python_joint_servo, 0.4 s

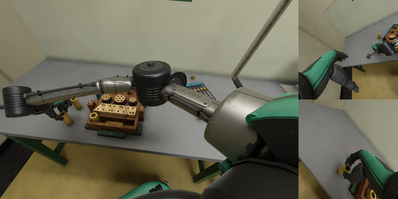R joints 82 -5 -92 70 40 -86 93, 531 133 76, 0 0 -100, 97 -25 0, 23, tips 15 29 124, 24 66 125, 6 67 125, -10 40 59, -21 40 53. L joints 107 85 -62 117 94 -91 24, 410 331 396, 0 0 -100, -99 16 0, 96, tips 15 12 123, 21 -106 124, 4 -106 125, -13 -107 122, -28 -104 102. Torso joints 272. Base. Head -28 43. Camera 114 -39 505, 58 -34 -74, -46 -88 4
right.servo_j([1.434, -0.090, -1.597, 1.221, 0.705, -1.503, 1.626])
right.gripper.move(0.023)
right.move_thumb(0.015, 0.029, 0.124)
right.move_index(0.024, 0.066, 0.125)
right.move_middle(0.006, 0.067, 0.125)
right.move_ring(-0.010, 0.040, 0.059)
right.move_little(-0.021, 0.040, 0.053)
left.servo_j([1.876, 1.477, -1.079, 2.040, 1.647, -1.590, 0.427])
left.gripper.move(0.096)
left.move_thumb(0.015, 0.012, 0.123)
left.move_index(0.021, -0.106, 0.124)
left.move_middle(0.004, -0.106, 0.125)
left.move_ring(-0.013, -0.107, 0.122)
left.move_little(-0.028, -0.104, 0.102)
torso.move(0.272)
base.move(0.000, 0.000, 0.000)
head.move(-0.486, 0.750)

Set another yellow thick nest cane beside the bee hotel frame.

right.servo_j([1.442, -0.085, -1.589, 1.233, 0.710, -1.515, 1.623])
right.gripper.move(0.008)
right.move_thumb(0.016, 0.041, 0.121)
right.move_index(0.023, 0.060, 0.123)
right.move_middle(0.006, 0.061, 0.123)
right.move_ring(-0.010, 0.041, 0.057)
right.move_little(-0.021, 0.041, 0.051)
